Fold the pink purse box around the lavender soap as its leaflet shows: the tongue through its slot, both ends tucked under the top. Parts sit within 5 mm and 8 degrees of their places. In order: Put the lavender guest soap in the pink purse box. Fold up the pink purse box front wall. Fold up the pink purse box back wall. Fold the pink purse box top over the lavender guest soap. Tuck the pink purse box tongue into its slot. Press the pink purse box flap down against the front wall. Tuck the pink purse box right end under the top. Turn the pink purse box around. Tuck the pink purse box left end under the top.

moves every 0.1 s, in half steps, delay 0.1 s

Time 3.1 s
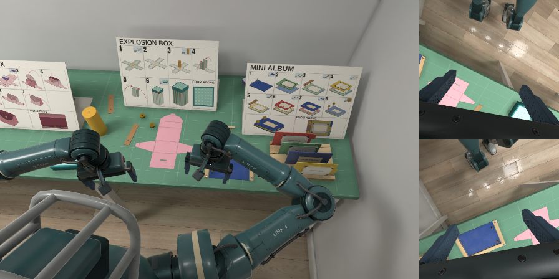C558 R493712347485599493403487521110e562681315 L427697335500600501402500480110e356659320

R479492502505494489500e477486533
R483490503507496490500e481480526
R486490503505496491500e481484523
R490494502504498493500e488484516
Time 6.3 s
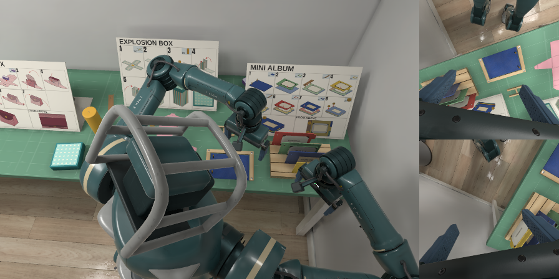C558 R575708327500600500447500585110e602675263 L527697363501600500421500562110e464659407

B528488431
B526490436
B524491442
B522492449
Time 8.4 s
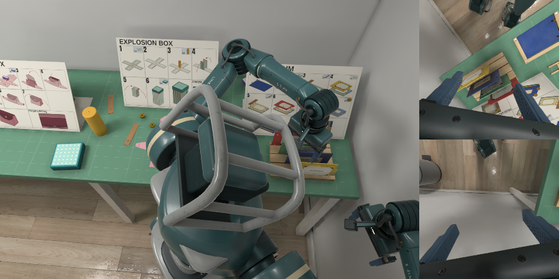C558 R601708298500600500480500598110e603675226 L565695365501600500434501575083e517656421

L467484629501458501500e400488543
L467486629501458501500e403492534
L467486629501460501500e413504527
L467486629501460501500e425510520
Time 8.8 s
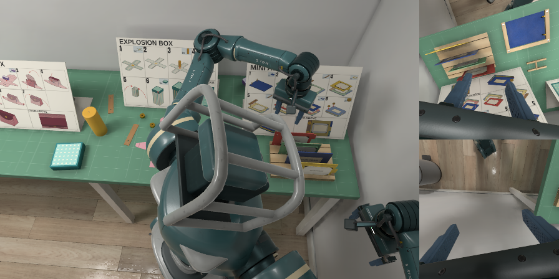C558 R601708298500600500480500598110e603675226 L558692392501600500414501551058e496655431

L469486631500460500500e434512514
L467486629501460501500e444510510
L467486629501460501500e456506505
L467486629501458501500
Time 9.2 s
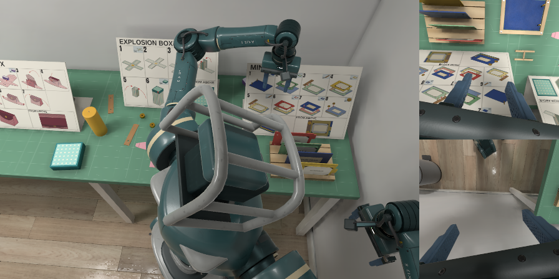C558 R601708298500600500480500598110e603675226 L551689421501600500403501523058e481658435

L467486629501458501500
L469486628501460501500e486488497
L471496622501460501500e497486497
L478508615503462500500e506492497
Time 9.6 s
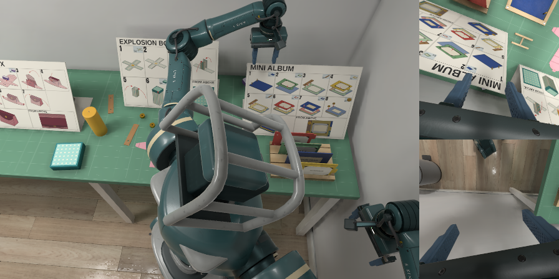C558 R601708298500600500480500598110e603675226 L544686448500600499400500492058e475658435

L489534601503464500500
L497554586504466499500
L503572572506470497500
L504582562506476494500
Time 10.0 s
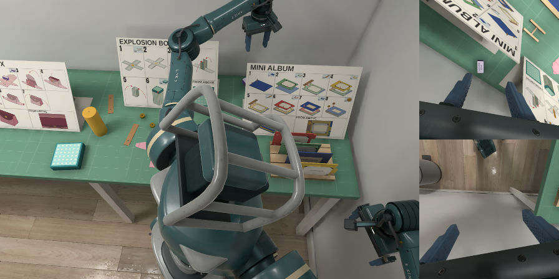C558 R601708298500600500480500598110e603675226 L541692471501600499406501465058e478658435

L502588549505486491500
L501592537505496491500
L501594531507500490500
L498592528507500490500
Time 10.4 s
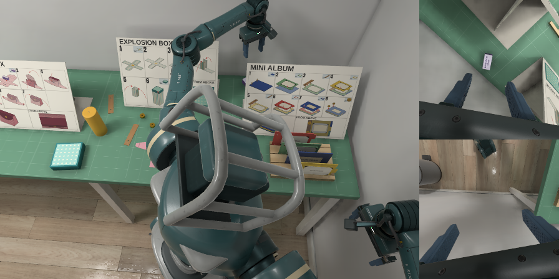C558 R601708298500600500480500598110e603675226 L541710482506600502411506455058e478665436

L498590520504500493500
L497588511504502496500
L496586504
L494584500
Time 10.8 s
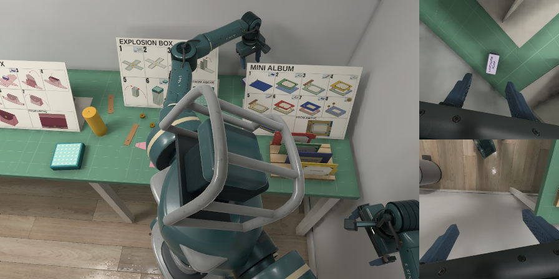C558 R601708298500600500480500598110e603675226 L540730486511599506412513455058e476673437

L496582499
L496576499
L497560500
L497540500
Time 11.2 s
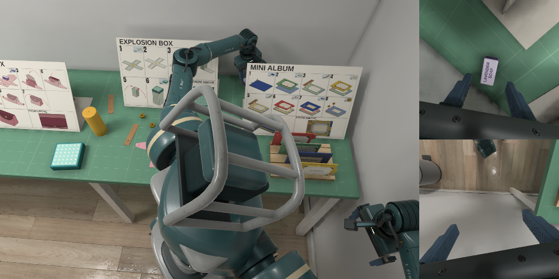C558 R601708298500600500480500598110e603675226 L540747486511599506412513455058e476679436

L500520500
L500506500
hold
hold
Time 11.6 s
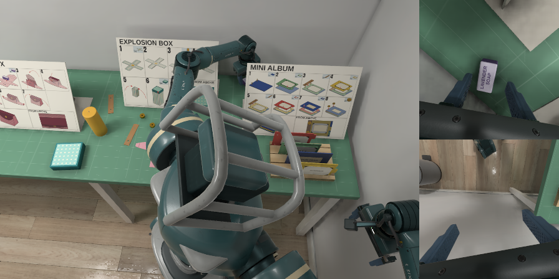C558 R601708298500600500480500598110e603675226 L539753487512599506412513455058e477681436

hold
L501514501500496500500
L506530503500492500500
L509538503500492500500
L507536504500492500500
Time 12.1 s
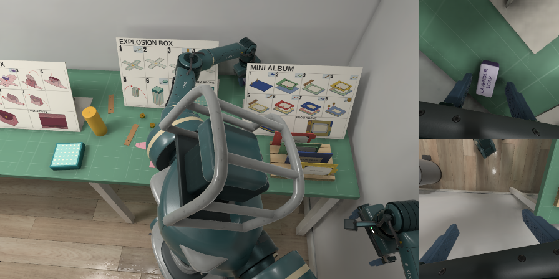C558 R601708298500600500480500598110e603675226 L540757487511599507413513452058e479683436

L504522501
hold
hold
L501500501500500500460
L501500501500500500460
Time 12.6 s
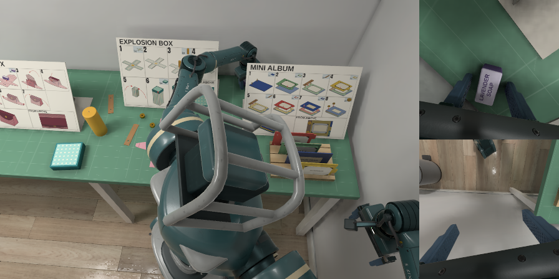C558 R601708298500600500480500598110e603675226 L541761487511599507415513450058e481685435

L500500500500500500460
L500500500500500500460
L500500500500500500465
hold
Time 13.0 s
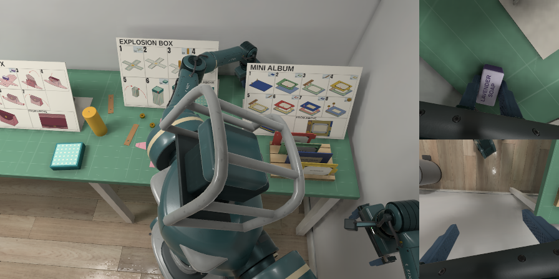C558 R601708298500600500480500598110e603675226 L541761487511599507415513449029e482685435

L500490500
L500470500
L500442500
L500416500
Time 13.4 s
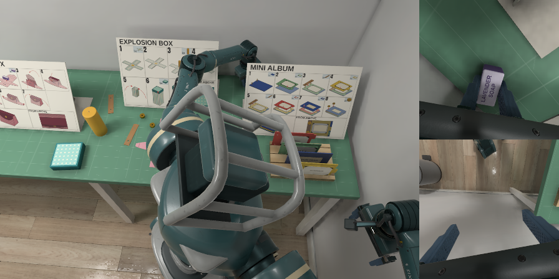C558 R601708298500600500480500598110e603675226 L541758487511599507415513450029e481684436

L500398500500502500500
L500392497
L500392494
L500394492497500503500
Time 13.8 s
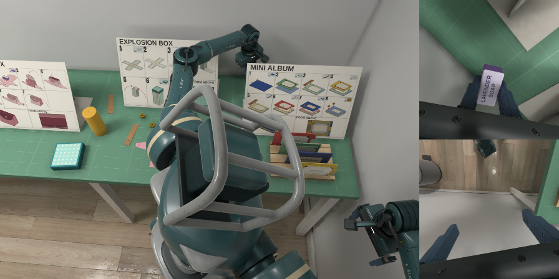C558 R601708298500600500480500598110e603675226 L541738487511599507414513451029e476676437

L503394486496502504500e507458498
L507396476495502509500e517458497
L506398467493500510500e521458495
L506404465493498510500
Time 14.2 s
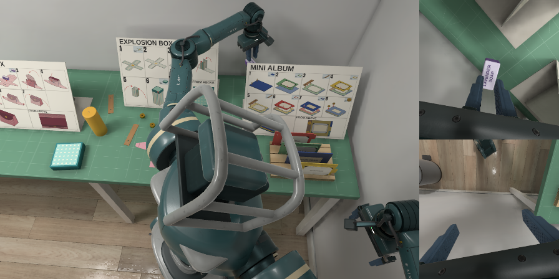C558 R601708298500600500480500598110e603675226 L541715484508600505413509451016e477668436

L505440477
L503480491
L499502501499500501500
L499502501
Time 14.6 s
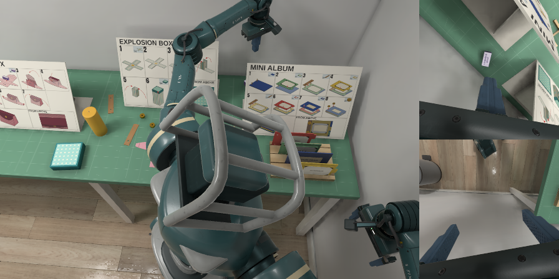C558 R601708298500600500480500598110e603675226 L542701479504600502413504450000e480662435

hold
L500500500500500500540
L500510503501500499540
L500524506501500499540
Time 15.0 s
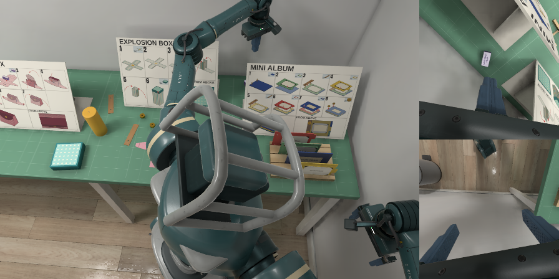C558 R601708298500600500480500598110e603675226 L542701479503600501413504451003e480662435

L502544510503500497540
L502560513503500494537
L502568516504500493500
L502570516504500493500
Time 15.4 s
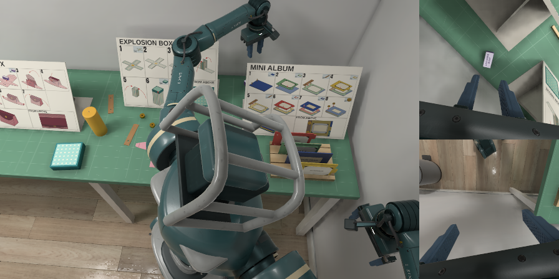C558 R601708298500600500480500598110e603675226 L542710481506600503413507451039e478666436

L502570513504500493500
L502570513503502494500
L500568508503502497500
L499568504
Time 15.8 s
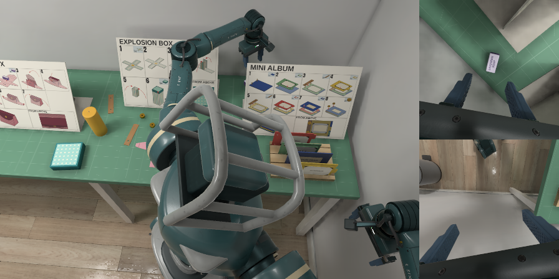C558 R601708298500600500480500598110e603675226 L543725484511599506414512451058e476672437

L497566500
L497566500
L497568500
L497566500
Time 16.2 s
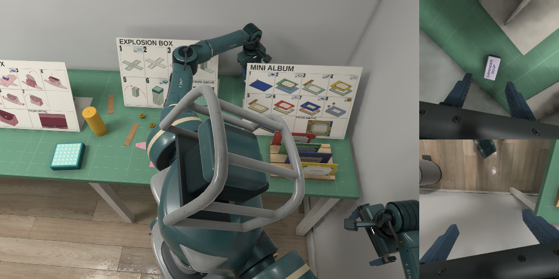C558 R601708298500600500480500598110e603675226 L542740484511599506414513451058e477677437

L497556500
L500540500501500499500
L500522500
hold
